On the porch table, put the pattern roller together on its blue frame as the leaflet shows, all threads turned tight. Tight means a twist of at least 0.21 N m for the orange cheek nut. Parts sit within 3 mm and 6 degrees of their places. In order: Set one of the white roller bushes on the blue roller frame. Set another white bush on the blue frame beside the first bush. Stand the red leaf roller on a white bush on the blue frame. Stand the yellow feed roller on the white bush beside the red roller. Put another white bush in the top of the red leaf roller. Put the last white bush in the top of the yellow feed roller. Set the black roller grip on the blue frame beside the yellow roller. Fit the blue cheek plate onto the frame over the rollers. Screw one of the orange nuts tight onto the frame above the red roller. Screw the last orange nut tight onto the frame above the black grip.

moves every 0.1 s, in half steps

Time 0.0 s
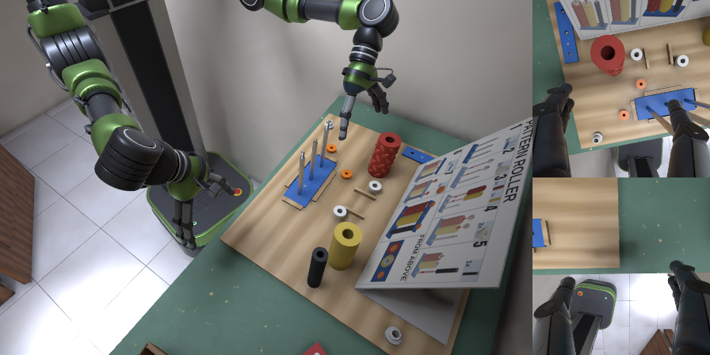C551 R465636337519598489447500415126t500425646i512574647m488574647e398580401 L557629400521595476422502438126t500575645i512426647m488426647e493577480

R498498502 L498498502t500499500i500501500m500501500
R492496517498502496500 L502498516498502496500t500491500i500509500m500509500
R479492539493504493500 L507498537495506491500t500488500i500512500m500512500
R464490569488508487500 L500500566492508481500t500489500i500511500m500511500
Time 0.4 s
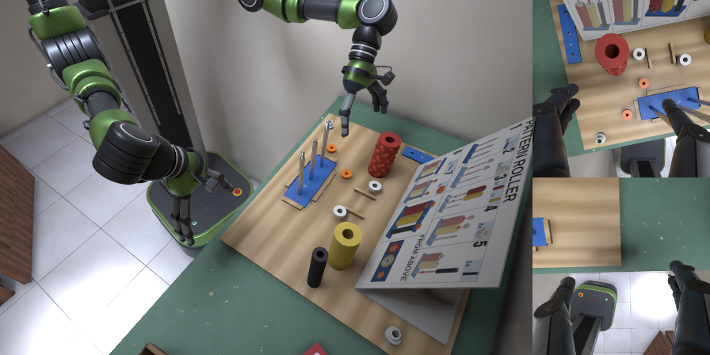C551 R463635340521597486446499416126t500425646i512574647m488574647e396582404 L558629403523594474421503439112t500565646i512436647m488436647e492578482

R450484595486512482500 L484500593489512475500t500489500i500511500m500511500
R442480614483514478500 L464508609486514470500t500489500i500511500m500511500
R437478621481514474500 L452518615484516468500t500489500i500511500m500511500
R435478623479514475500 L446536612484516466500t500489500i500511500m500511500
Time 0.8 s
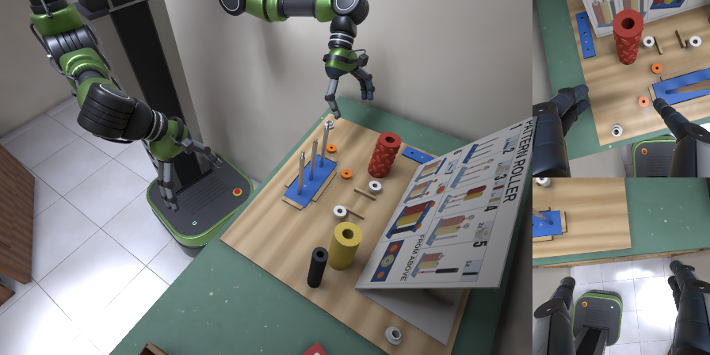C551 R454632359531591474439498421126t500425646i512574647m488574647e380590428 L553631422537586464417512445087t500553646i512449647m488449647e477587497

R437480623479516475500 L444554602484516466500t500489500i500511500m500511500
R437482623481516474500 L447564593486516468500t500489500i500511500m500511500
R437482623481516474500 L450566585486514470500t500489500i500511500m500511500
R439480621481514474500 L464562563489510475500t500489500i500512500m500512500
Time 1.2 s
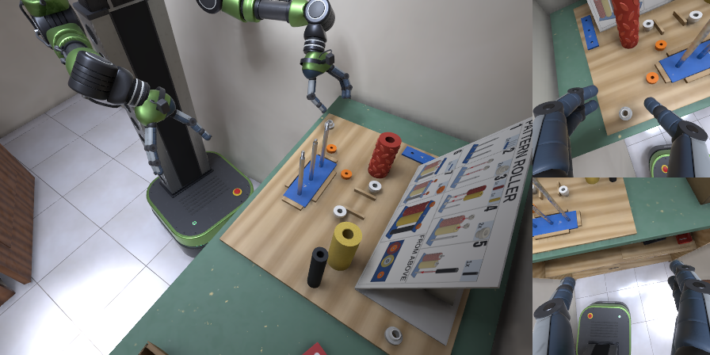C551 R444628380541582460432498427126t500425646i512574647m488574647e361588456 L545641437548574452416523452061t500539646i512462647m488462647e458590510

R440480615481514476500 L480558535494506485500t500488500i500512500m500512500
R448484599483512480500 L494542513t500488500i500512500m500512500
R458488578486510484500 L500524502t500494499i500504499m500504499
R472492550491506489500 Lt500484495i500512497m500512497
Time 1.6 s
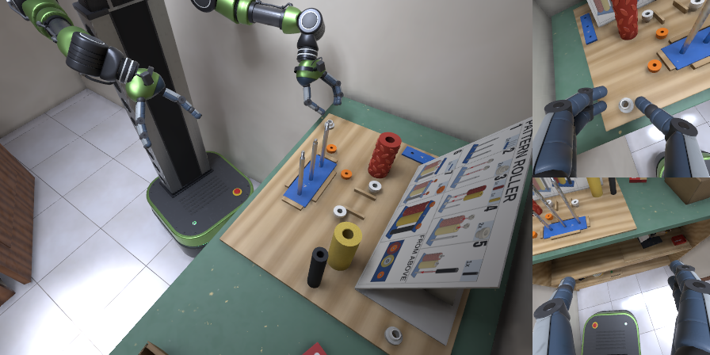C551 R436625397547572449427499432126t500425646i512574647m488574647e340576474 L543648440550570450416526453037t500527645i512473646m488473646e453590513

R485496526 L500502498500500500500t500495499i500504499m500504499
Lt500488497i500510498m500510498
Lt500505502i500498501m500498501
hold
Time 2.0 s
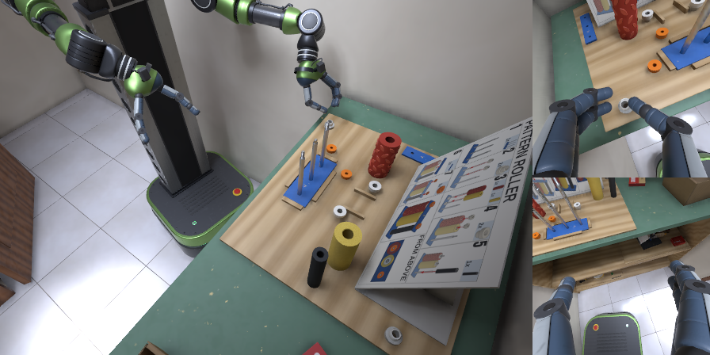C551 R435625398547571448426500432126t500425646i512574647m488574647e335573476 L543648440550570450416526453024t500520644i512479645m488479645e453590513

hold
hold
hold
L500502500
L502520500
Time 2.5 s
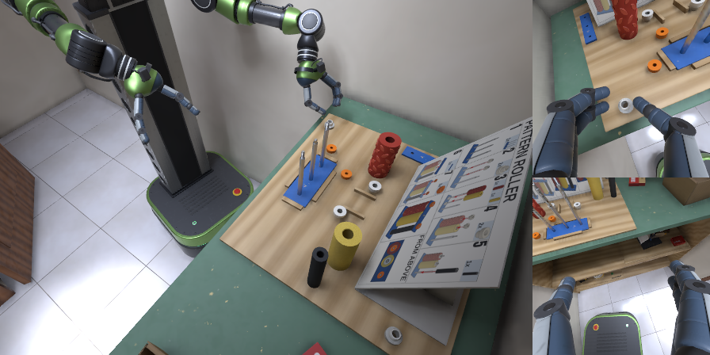C551 R435625398547571448426500432126t500425646i512574647m488574647e335573476 L543649440550570450416526453032t500525645i512476646m488476646e453590513

L506540497
L508550497
L507550495
L507542495
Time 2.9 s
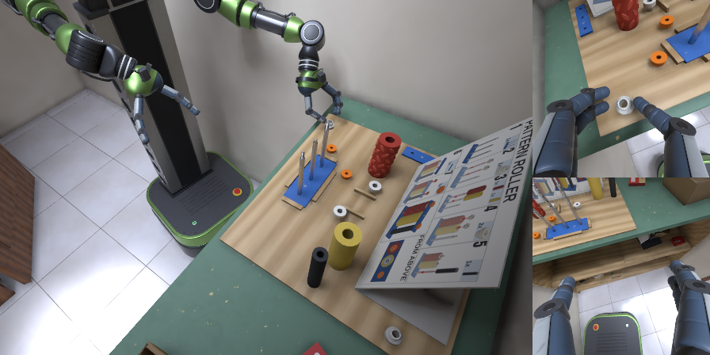C551 R435625398547571448426500432126t500425646i512574647m488574647e336573476 L545657439550570450416526453032t500525645i512476646m488476646e456590511

L505534495t500496500i500503500m500503500
L503522496t500493500i500507500m500507500
L502512498t500493498i500505499m500505499
Lt500498500i500501500m500501500
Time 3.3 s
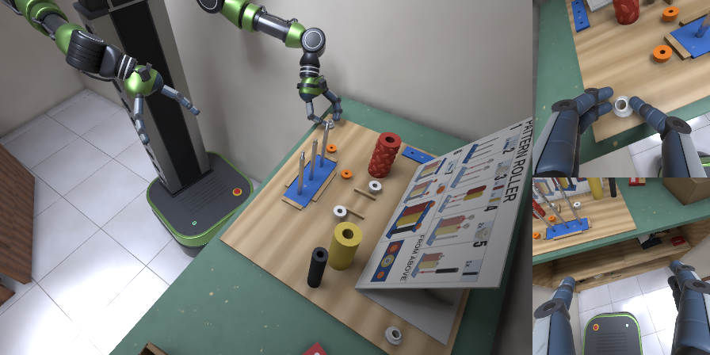C551 R435625398547571448426500432126t500425646i512574647m488574647e336573476 L545661438550570450416526453020t500519644i512481646m488481646e458590510

Lt500497501i500504501m500504501
Li500503501m500503501
Lt500497500i500504500m500504500
Lt500493497i500505498m500505498
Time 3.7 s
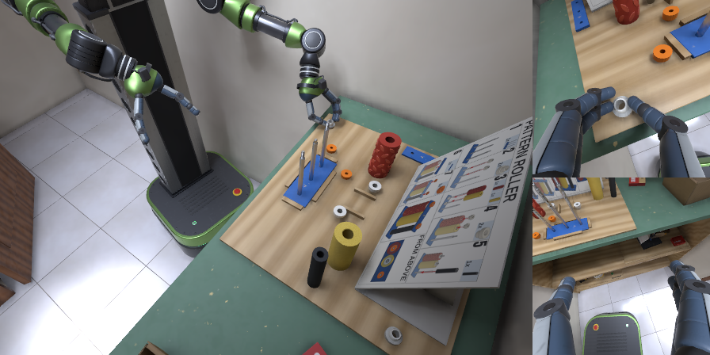C551 R435625398547571448426500432126t500425646i512574647m488574647e336573476 L545661438550570450416526453016t500517646i512484646m488483647e458590510

Lt500487494i500510496m500510496
Lt500485493i500511496m500513495
Lt500488495i500508497
L498498500t500489496m500515495
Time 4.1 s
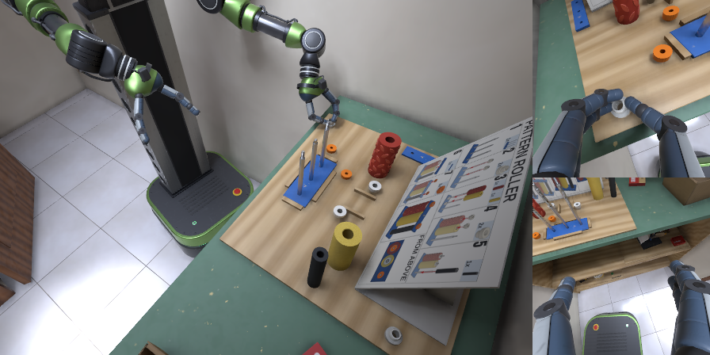C551 R435625398547571448426500432126t500425646i512574647m488574647e336573476 L545661438550570450416526453007t500513644i512495642m488482647e458590510

Lt500490496i500501500
Lt500491497i500499501m500514495
hold
Lt500492498i500498501m500513496
Lt500493498i500498501m500511497
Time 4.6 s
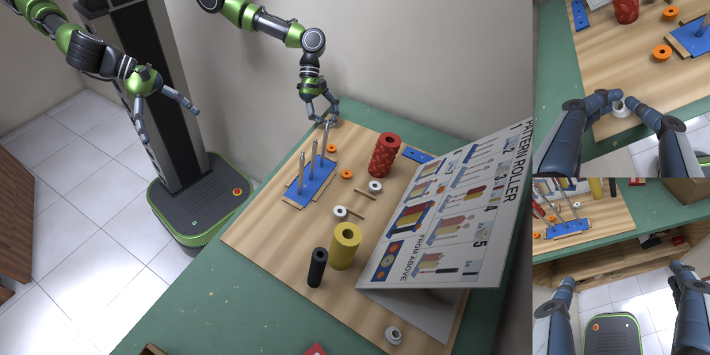C551 R435625398547571448426500432126t500425646i512574647m488574647e336573476 L545661438550570450416526453008t500513644i512494643m488483647e458590510

Lt500494498i500497501m500510497
L498486500t500496498i500496501m500508497
L498464502t500498499i500496501m500507497
L498438498m500507498
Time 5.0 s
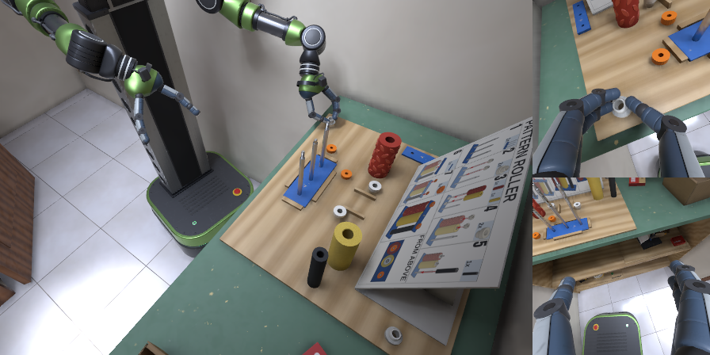C551 R435625398547571448426500432126t500425646i512574647m488574647e336573476 L545657438550570450416526453011t500514645i512490644m488483646e458590511

L497420492t500497499m500508498
L494404481t500494498i500501500m500510497
L491390473t500493497i500502499
L490380467m500510496
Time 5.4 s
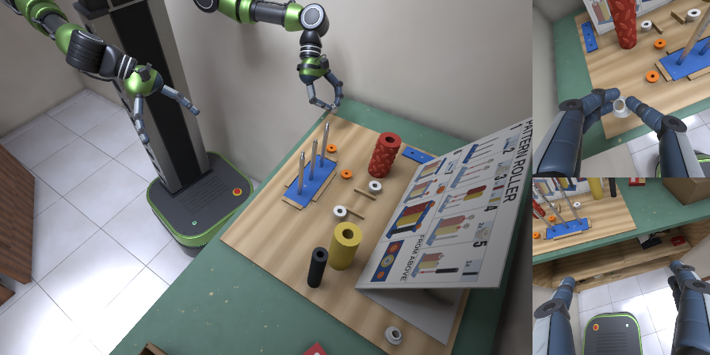C551 R435625398547571448426500432126t500425646i512574647m488574647e336573476 L544641435550571450416526453010t500514644i512490644m488483647e455590512

L489374463t500493498
L491372461i500501500
L491372459m500511496
L485384447
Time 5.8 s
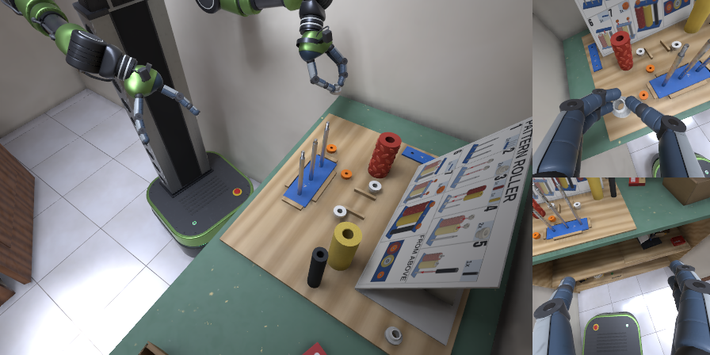C551 R435625398547571448426500432126t500425646i512574647m488574647e336573476 L543619428550571450416526453010t500514645i512491644m488483646e457590510

L478406426t500494498m500509497
L473438403t500495498i500499500
L469470387t500496499i500499501m500508498
L469498381i500498501
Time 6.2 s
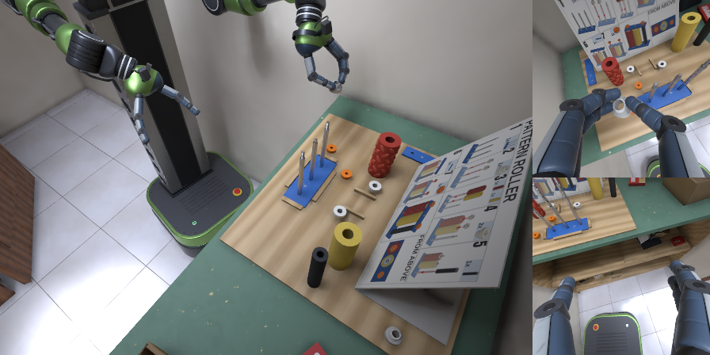C551 R435625398547571448426500432126t500425646i512574647m488574647e335573476 L538609411550571450416527453010t500514645i512491644m488483647e464590504

L469520383t500497499
L474532405m500507498
L479538434t500498499i500498501m500506498
L488534465
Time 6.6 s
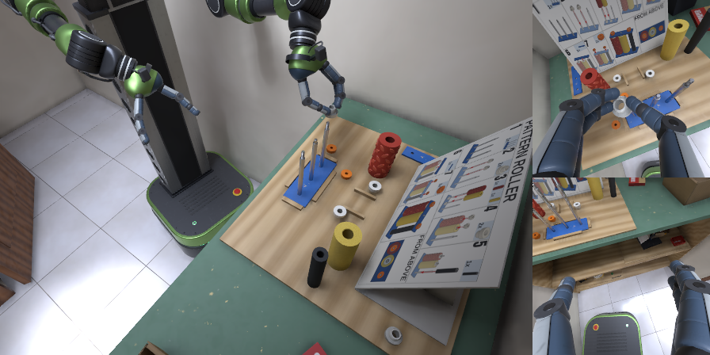C551 R435625398547571448426500432126t500425646i512574647m488574647e335573476 L534614395550571450416527453012t500515645i512489645m488483647e467589497

Li500498501
hold
Lm500507498
Lt500497499i500500499
hold
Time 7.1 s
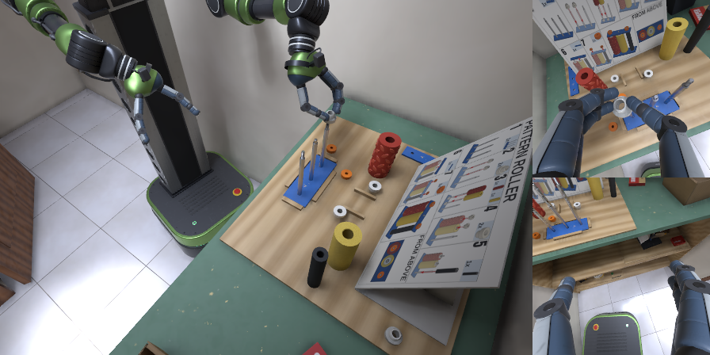C551 R435625398547571448426500432126t500425646i512574647m488574647e336573476 L534616395550570450416526453012t500515645i512488645m488484647e467589497

Lt500496499i500501500
Lt500495499i500501500m500507497
Lt500494498i500502500m500508497
Lt500495498
Lt500496499i500501500m500507498
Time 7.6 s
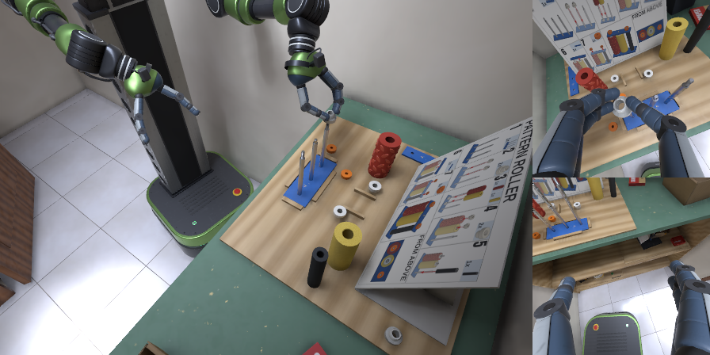C551 R435625398547571448426500432126t500425646i512574647m488574647e336573476 L534616395550570450416526453011t500515645i512490645m488484647e467589497

Lt500497499i500499500m500506498
hold
Lt500498499i500498500m500505498
L498502500i500498501
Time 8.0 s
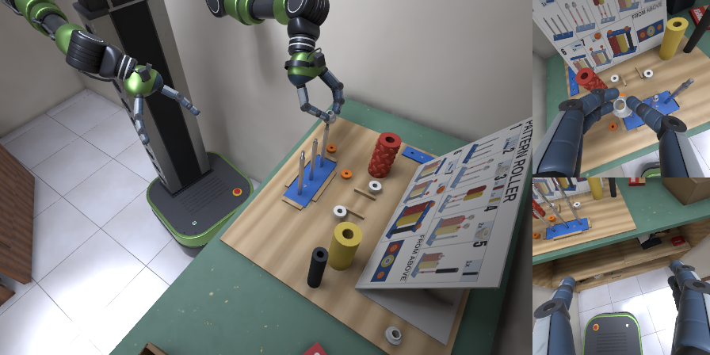C551 R435625398547571448426500432126t500425646i512574647m488574647e336573476 L534616395550570450416526453012t500515645i512488645m488484647e467589497

L498512500
L496524501t500495499i500501500m500507498
L496532502t500494498i500502499
L496536502
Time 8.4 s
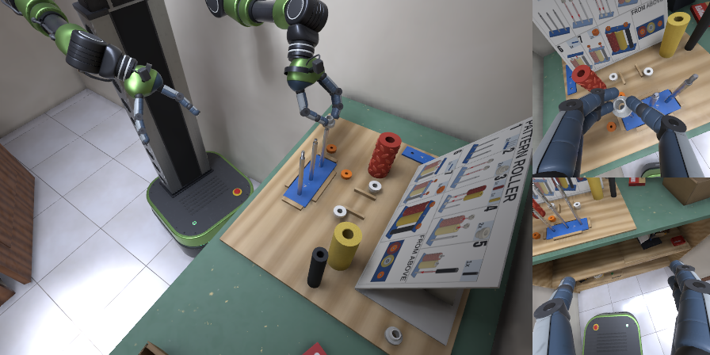C551 R435625398547571448426500432126t500425646i512574647m488574647e336573476 L533620394550571450416526453011t500515645i512489645m488483647e467589497

L498536502
L498532500t500497499m500507498
L498522502
Li500499501
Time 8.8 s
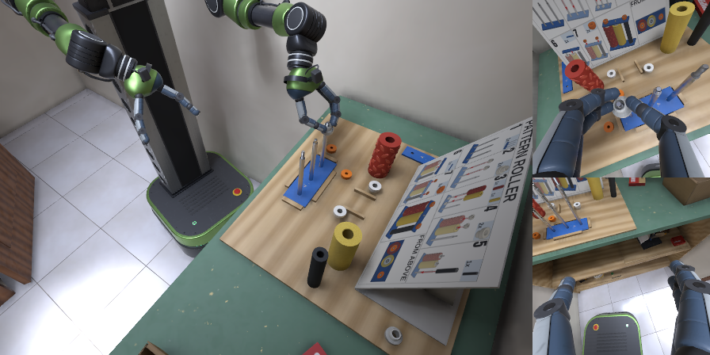C551 R435625398547571448426500432126t500425646i512574647m488574647e336573476 L533626394550570450416526453011t500515645i512489645m488483647e467589498

hold
hold
L500522502m500506498
L500548500t500498500
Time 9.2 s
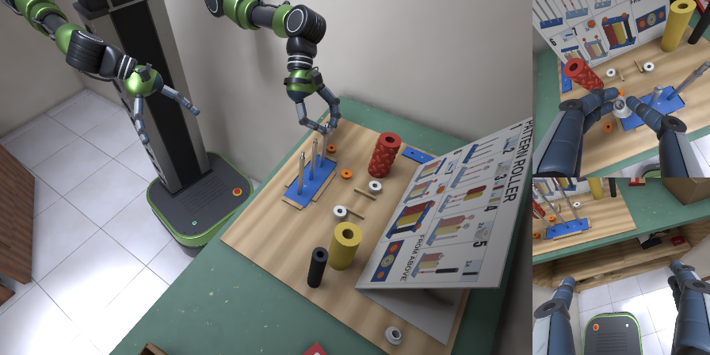C551 R435625398547571448426500432126t500425646i512574647m488574647e336573476 L533628395550571450416526453012t500515645i512488646m488483647e466589498

L500578500
L498596500m500505498
L498606502i500499500m500504499
L498608502t500498499
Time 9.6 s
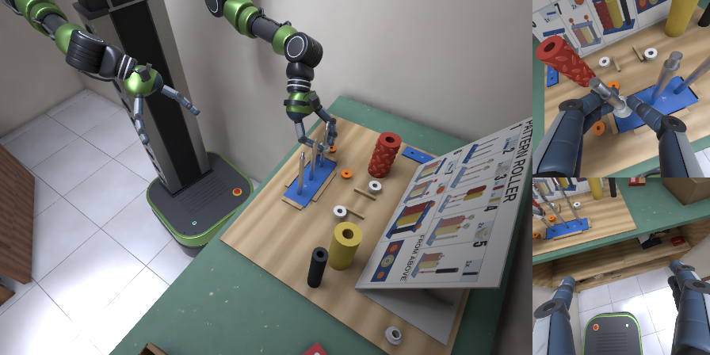C551 R435625398547571448426500432126t500425646i512574647m488574647e336573476 L533644394550570450416526453013t500516646i512488646m488484647e467589498

L498596502i500498500m500503499
L498578502
L498556502
L500538502t500496499i500501500m500505499
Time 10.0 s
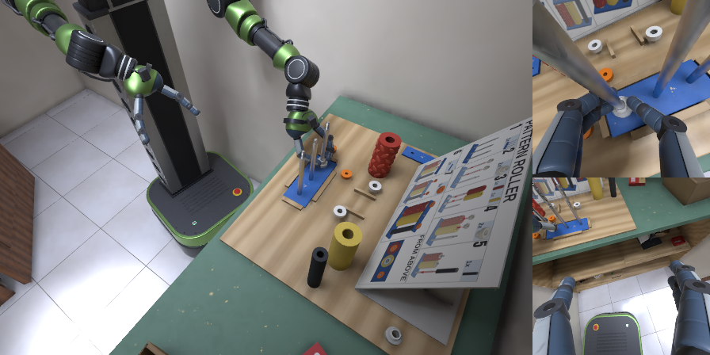C551 R435625398547571448426500432126t500425646i512574647m488574647e336573476 L533658394550570450416526453014t500516646i512486646m488483647e468588495

L498520502t500494498i500503499m500506498
L498508502m500507498
hold
Lt500496499m500506498
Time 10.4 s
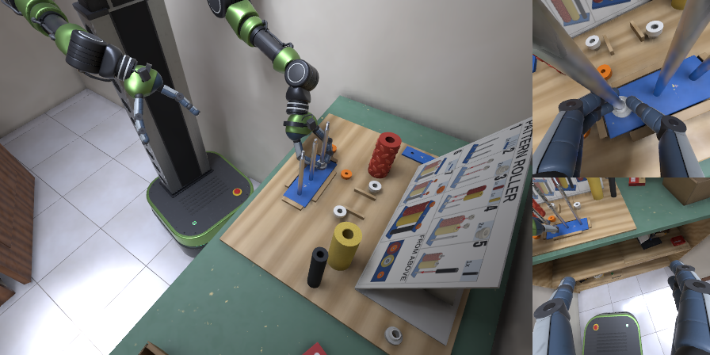C551 R435625398547571448426500432126t500425646i512574647m488574647e336573476 L533660394550570450416526453011t500515645i512489645m488484647e469588495

Lt500497499i500499500m500505498
hold
Lt500498499m500503499
Lt500499500i500501500m500501500
Lt500501500i500499500m500499500
Lt500503500i500497500m500497500
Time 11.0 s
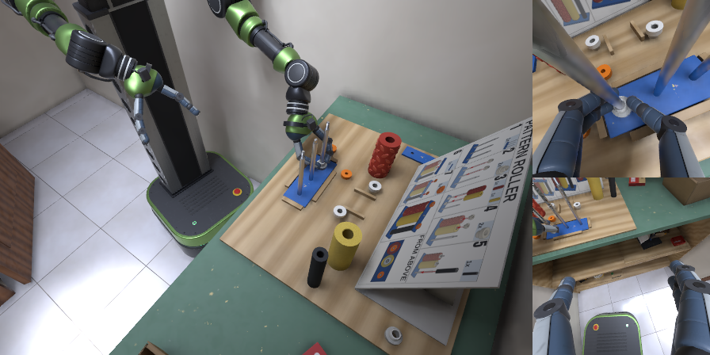C551 R435625398547571448426500432126t500425646i512574647m488574647e336573476 L533660394550570450416526453014t500516646i512488645m488482647e469588495

Lt500504500i500496500m500496500
Lt500507500i500493501m500494500
Li500493501m500497500
hold
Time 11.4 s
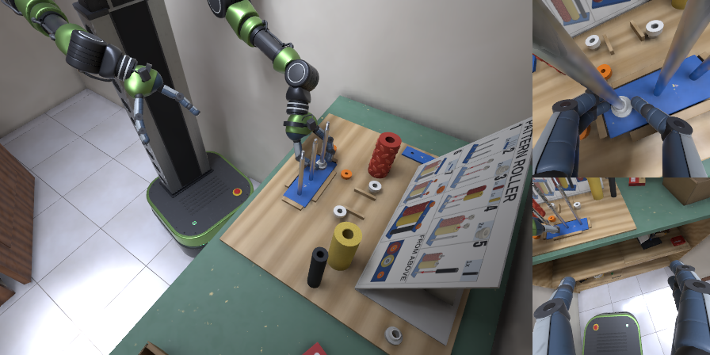C551 R435625398547571448426500432126t500425646i512574647m488574647e336573476 L533660394550570450416526453026t500523646i512481646m488477647e469588495

Lt500501500i500496501
hold
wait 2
L484484516
L466466533t500502500i500497500m500498500
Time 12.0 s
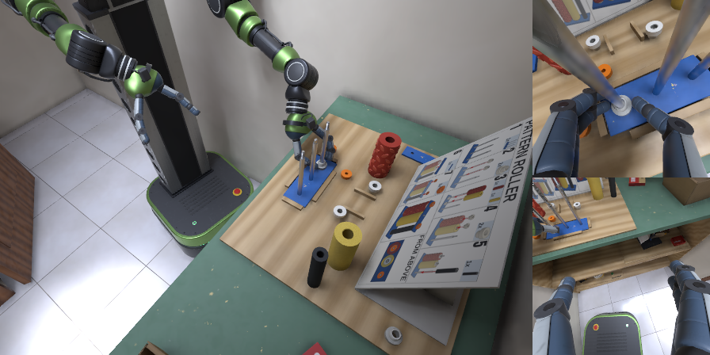C551 R435625398547571448426500432126t500425646i512574647m488574647e336573476 L532658396550571450416526453028t500523646i512478647m488477647e468588495

R498498502 L448444551
L441424558t500502500
L453400542
L470380518
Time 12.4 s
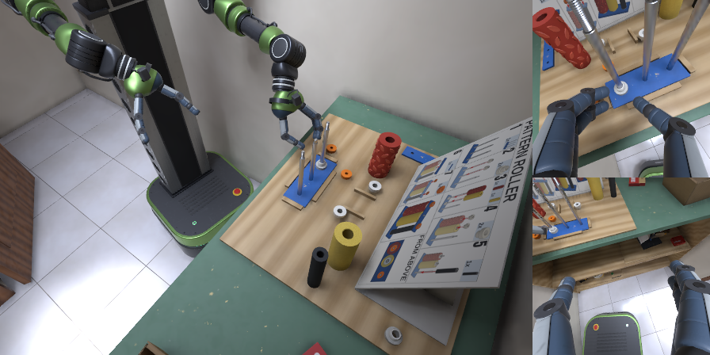C551 R435625399548571448426500432126t500425646i512574647m488574647e335573476 L523645404550570450416526453032t500525646i512476647m488476647e459590507

L489366495
L500364482
L505370461
L509384440
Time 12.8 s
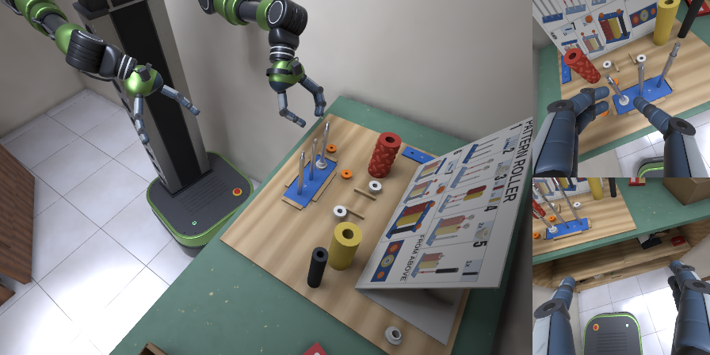C551 R435625398547571448426500432126t500425646i512574647m488574647e335573476 L523622400550570450416526453033t500525646i512476647m488476647e459590507

L513412412
L516444389
L518472373
L519490366
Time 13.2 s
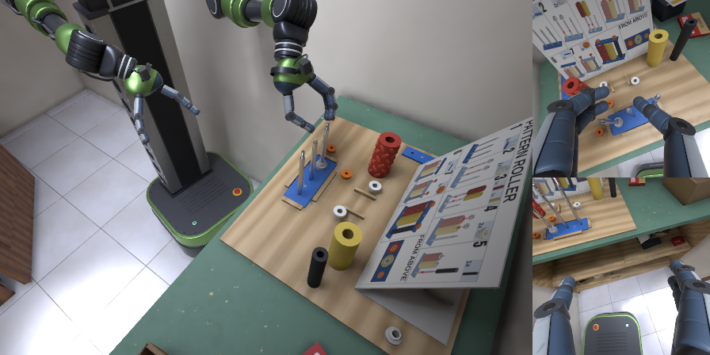C551 R435625398547571448426500432126t500425646i512574647m488574647e335573476 L526613380550571450416527453033t500525646i512475647m488475647e468587491

L518512371
L517536381
L512568408
L508588438
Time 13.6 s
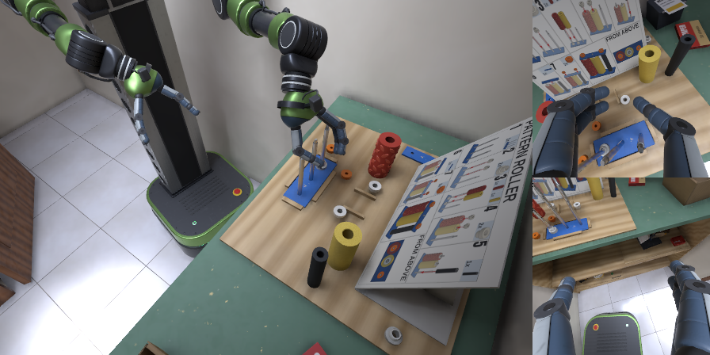C551 R435625398547571448426500432126t500425646i512574647m488574647e335573476 L529620360550571450416527453033t500525646i512475647m488475647e475581474

L504590465
L502574484
L501546494
L500522500
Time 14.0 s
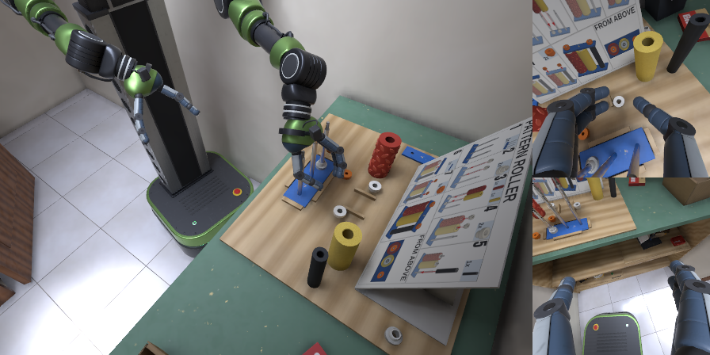C551 R435625398547571448426500432126t500425646i512574647m488574647e335573477 L529632357550570450416527453033t500525646i512475647m488475647e477578470

hold
hold
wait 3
L499500504 B501499500
L499498506
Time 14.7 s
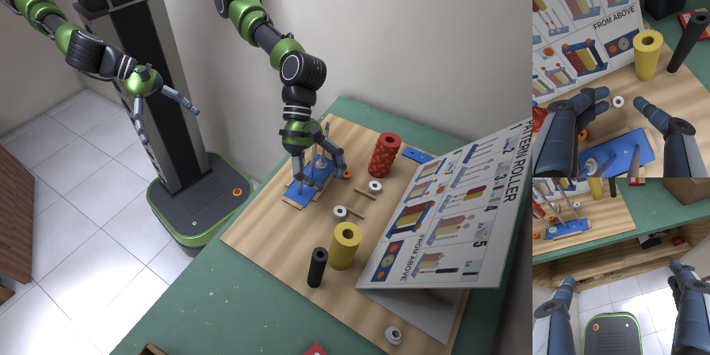C551 R435625398547571448426500432126t500425646i512574647m488574647e335573476 L529632357550570450416526453033t500525646i512475647m488475647e477578469

L499498508 B502498500
L501498510 B502497500
L501500510 B502497500
L500500512 B503497500
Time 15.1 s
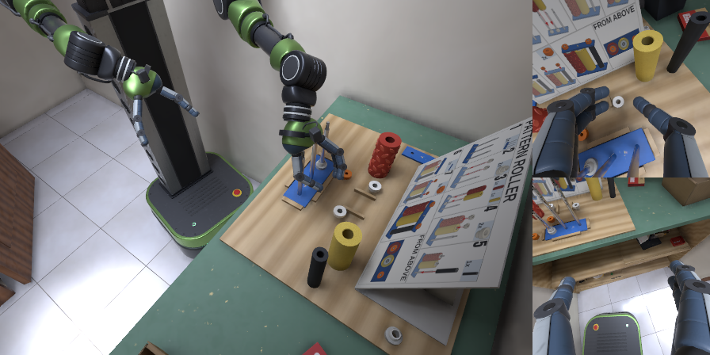C551 R435625397547571448426500432126t500425646i512574647m488574647e335573475 L529632357550570450416526453033t500525646i512475647m488475647e477579469

L500498514 B503496500
L502498516 B503496500
L502498516 B504496500
L500498518 B505495500
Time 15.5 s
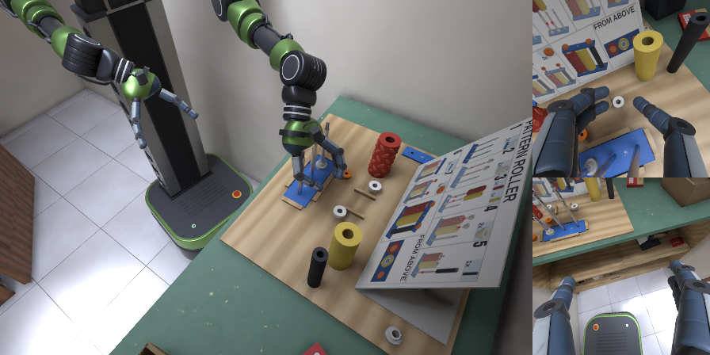C551 R434625394548571448426500432126t500425646i512574647m488574647e335573473 L529632357550570450416526453033t500525646i512475647m488475647e476580469

L500500518 B505494500
L500500518 B505494500
L501498520 B505494500
L501498524 B505494500
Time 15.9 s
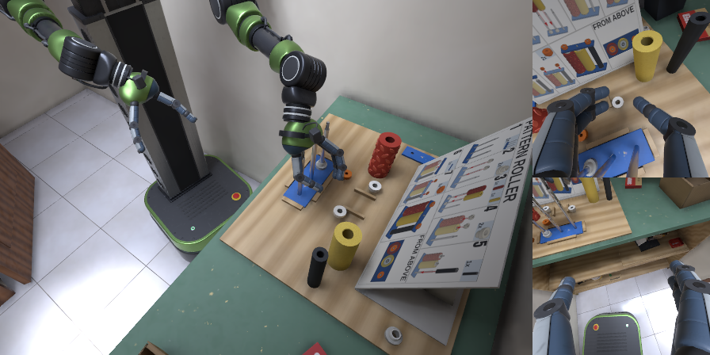C551 R434625391547571448426500432126t500425646i512574647m488574647e335573469 L529632356550570450416526453033t500525646i512475647m488475647e475581468

L501498526 B506493500
L502500528 B507492500
L503498526 B507492500
L503500526 B507492500
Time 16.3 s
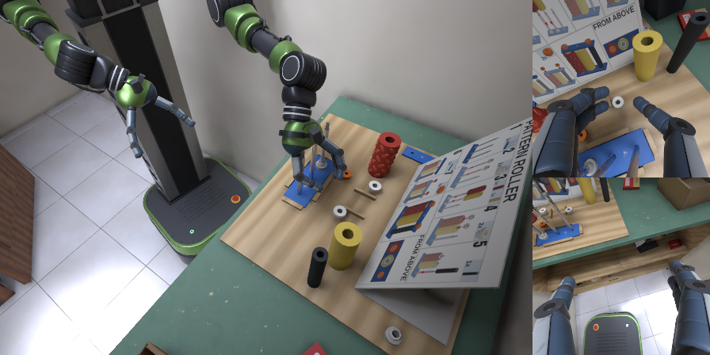C551 R433625386547571448426500432126t500425646i512574647m488574647e334573465 L529632356550570450416526453033t500525646i512475647m488475647e473583467

L502498528 B507492500
L502498532 B507491500
L502498534 B508491500
L502500534 B508490500
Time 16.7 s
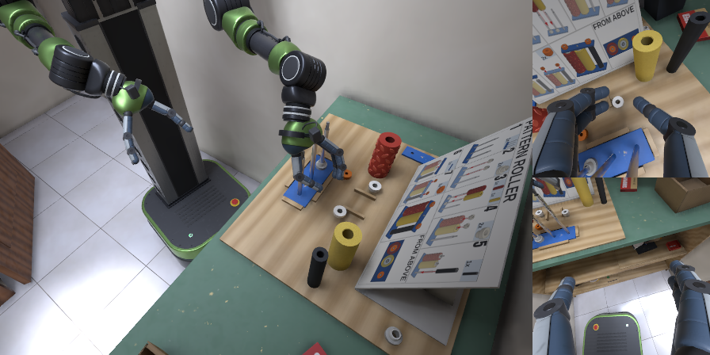C551 R433625381548571448426500432126t500425646i512574647m488574647e333573460 L529632356550570450416526453033t500525646i512475647m488475647e471584466

L504498532 B509490500
L502500534 B509490500
L502498534 B509490500
L503498538 B509489500
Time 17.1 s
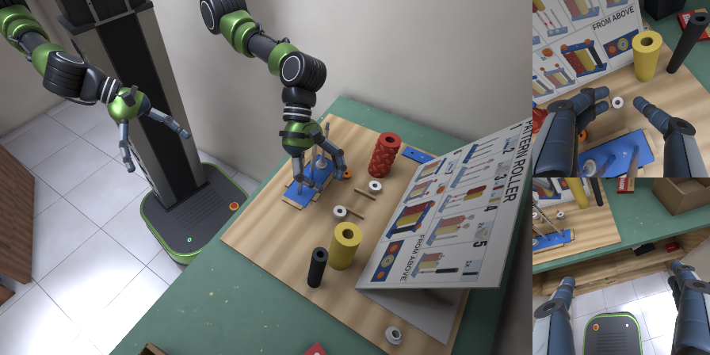C551 R432625375547571448426500432126t500425646i512574647m488574647e333573454 L529632356550570450416526453033t500525646i512475647m488475647e469586465

L503498538 B509489500
L503498538 B510489500
L503500540 B510488500
L505498540 B510488500
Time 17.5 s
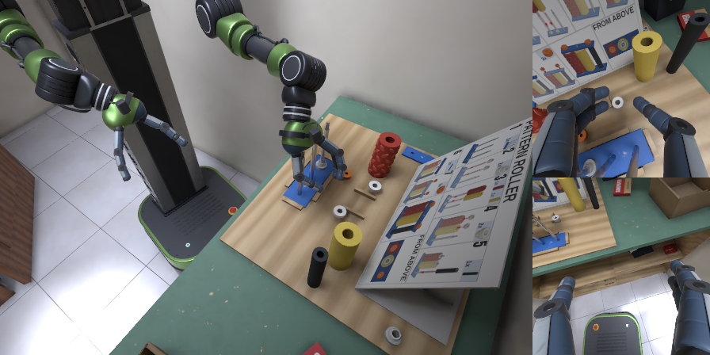C551 R431625369547571448426500432126t500425646i512574647m488574647e332573448 L529632356550570450416526453033t500525646i512475647m488475647e466587463

L503500540 B510488500
L503498540 B511488500
L503498542 B511488500
L504498544 B510488500
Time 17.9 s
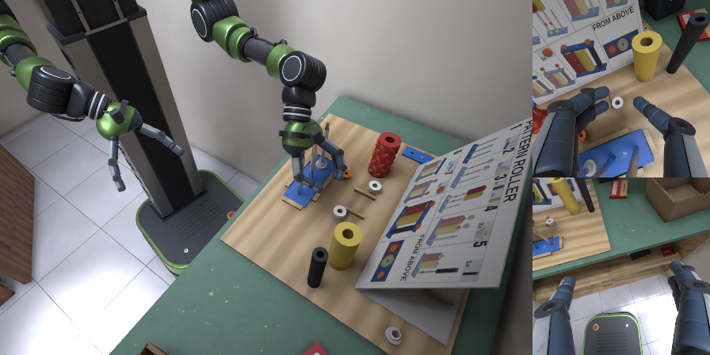C551 R430625362547571448426500432126t500425646i512574647m488574647e331573441 L529632356550570450416526453033t500525646i512475647m488475647e463588460

L504498544 B510487500
L504500546 B511487500
L503498542 B511487500
L504500544 B511487500
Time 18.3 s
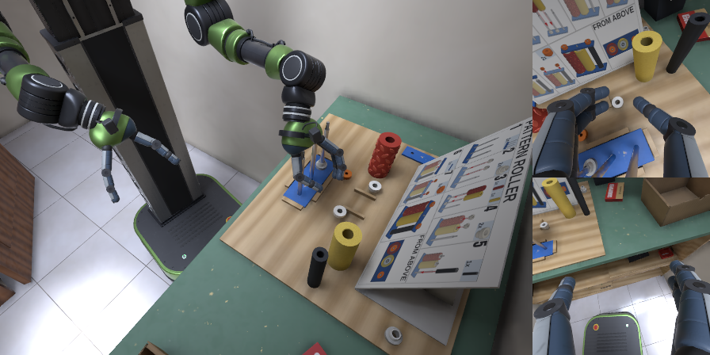C551 R429625355547571448426500432126t500425646i512574647m488574647e330573434 L529632356550570450416526453033t500525646i512475647m488475647e460589458

L504500544 B512487500
L504500546 B512487500
L506500544 B511487500
L506498544 B511486500
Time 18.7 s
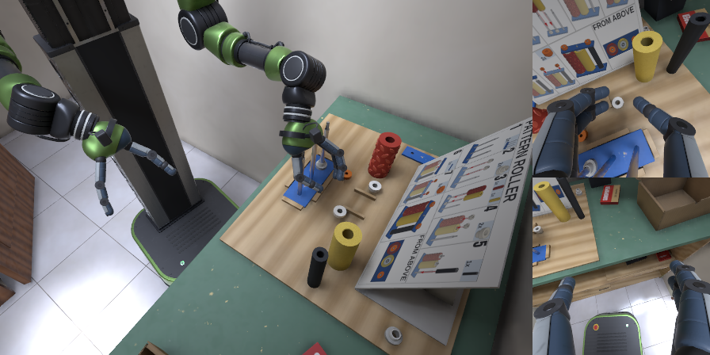C551 R428625347547571448426500432126t500425646i512574647m488574647e329573426 L529632356550570450416526453033t500525646i512475647m488475647e456590454

L502498546 B511486500
L504498546 B512487500
L504500544 B512487500
L506500544 B511486500
